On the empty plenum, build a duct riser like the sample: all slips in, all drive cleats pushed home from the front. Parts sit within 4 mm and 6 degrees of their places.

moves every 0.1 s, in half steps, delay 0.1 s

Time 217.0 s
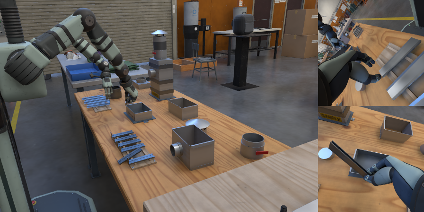C519 R457599570455581538589546508000t512531604i519543606m505545604r491535547e427494513 L417609617500600500463500593032t513483604i520438606m506438605r491466555e363508629

R550494496490482467500e503512507
R550494496490482467500e503512507
R550494496491480470500e507514504
R551494495489480469500e504516509
R551494495489482469500e504516509
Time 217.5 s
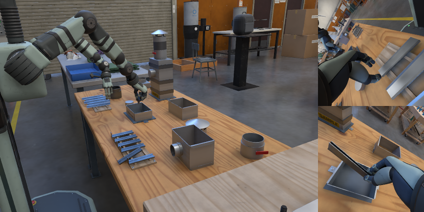C519 R472598569475594523596520522000t512531604i519543606m505545605r491535547e428496514 L417609617500600500464500593032t513483604i520438606m506438605r491466555e364508629

R548494495491482470500e508518505
R543498496492484471500e513522501
R531514496494488480500e519530500
R517528496498494489500
R507524497
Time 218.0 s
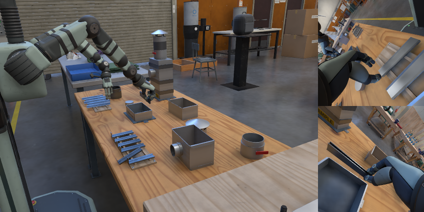C519 R484600568496599513594499535000t512531604i519543606m505545605r491535547e430501515 L417609617500600500464500593032t513483604i520438606m506438605r491466555e364508629

R501510498
R498502499
hold
R498498496t504516494i499495497r500501499
hold
R499498497499500502500 L499500497
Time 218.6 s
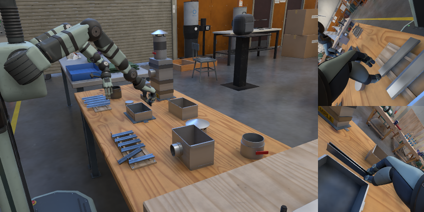C519 R485603568497599513594498535000t512531604i519543606m505545605r491535547e431504516 L417609617500600500464500593032t513483604i520438606m506438605r491466555e364508629

R499502497493500503500 L498510496
R501506498489502502500 L498522496
R500508500486504503500 L498532499
R500508500486504503500e499522513 L498536499
R498508499490502501500e503520507 L499530497
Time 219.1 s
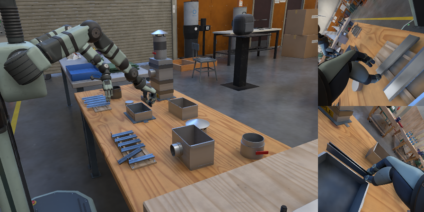C519 R485604568495600507594502534000t512531604i519543606m505545605r491536546e430506518 L417613617500600500464500593032t513483604i520438606m506438605r491466555e365511629

R498506499494500498500e504518505 L499520497t500499500i500502500m500501500
R499506497497500498500 L499508497t500496500i500506500m500505500
R498508496 L498502496
R497506498 Lt500496500i500506500m500505500
R498504499 Lt500496500i500506500m500505500
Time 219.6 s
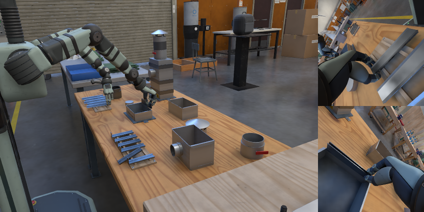C519 R485607568495600499595505532000t512531604i519543606m505545605r491536546e431509519 L417619617500600500464500593026t513481604i520442606m506442605r491466555e367515629

R498506499 Lt500501500i500501499m500505500
R498506499e509514496 Li500502499m499500500
R498506499502500501500e514516493 Lt501492499i499505499m499502499
R499508497503500502500e513514491 Lt501483496i499508499m499504498r500500498
R499510497505500503500e513514491 Lt502478493i499510497m500508496
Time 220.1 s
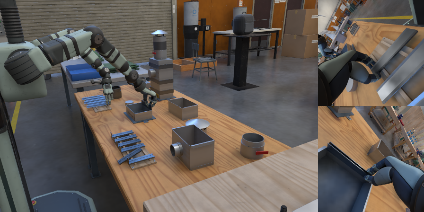C519 R485609568495600499595505532000t512531604i519543606m505545605r491536546e432511519 L417619617500600500464500593024t513481604i520445605m505445605r491466555e367515629

R499510494506500502500 Lt501480494m500509496r500500498
R499508494504500500500 Lt502480494i499512496m500510496r500500498
R499506497503500502500 Lr500500498
Lr500500498
hold
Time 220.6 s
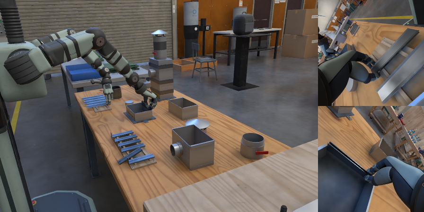C519 R485612568493600503595505532000t512531604i519543606m505545605r491536546e434513517 L417619617500600500464500593020t513478604i521446605m505446605r491466552e367515629

Li498511497r500500498
hold
R498502496 L498496499
L499478497r500499498
R499502494 L499458497501498498500
L502446497498494492500
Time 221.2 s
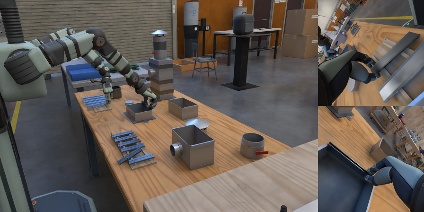C519 R485612568493600504594505532000t512531604i519543606m505545605r491536546e434513516 L417617617500600500464500593020t513479604i520446606m505446605r491466549e367514629

Rt503512496i500499500m500498500 L503442495495490485500
R498500496t501504499m500499500 L506454494492484479500r500499499
Rt500499500i500501500m500500499 L510466492488480474500
R499500497m500500499 L510470492488480471500
Rt500499500m500501499 L510470492488480471500
